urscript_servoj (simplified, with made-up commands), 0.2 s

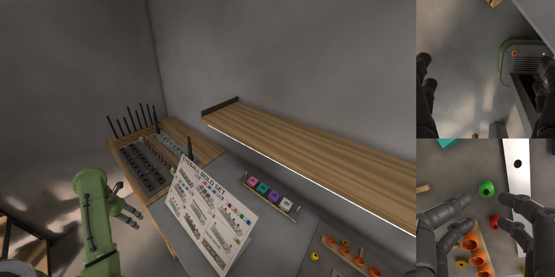R joints 70 -13 79 38 132 132 -63, 231 -606 63, 0 0 -100, -58 81 0, 31, tips 18 -24 147, 18 23 147, -18 23 146, -18 -23 146. L joints 32 -38 94 63 74 -164 132, 369 379 137, 0 0 -100, 0 -100 0, 126, tips 18 74 147, 18 -74 147, -18 -74 147, -18 74 147. Torso joints 739. Base. Camera 119 6 751, 80 6 -59, 7 -100 0
right: servoj([1.2190, -0.2271, 1.3760, 0.6699, 2.3045, 2.2953, -1.1066])
right: rq_move(192)
right: set_thumb([0.018, -0.024, 0.147])
right: set_index([0.018, 0.023, 0.147])
right: set_middle([-0.018, 0.023, 0.146])
right: set_ring([-0.018, -0.023, 0.146])
left: servoj([0.5641, -0.6691, 1.6373, 1.0919, 1.2932, -2.8576, 2.2999])
left: rq_move(0)
left: set_thumb([0.018, 0.074, 0.147])
left: set_index([0.018, -0.074, 0.147])
left: set_middle([-0.018, -0.074, 0.147])
left: set_ring([-0.018, 0.074, 0.147])
set_torso([0.739])
set_base([0.000, 0.000, 0.0000])

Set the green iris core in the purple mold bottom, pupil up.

right: servoj([1.2211, -0.2273, 1.3176, 0.6957, 2.3425, 2.2364, -1.0700])
right: rq_move(191)
right: set_index([0.018, 0.024, 0.147])
right: set_middle([-0.018, 0.023, 0.147])
set_base([0.000, 0.000, -0.0002])
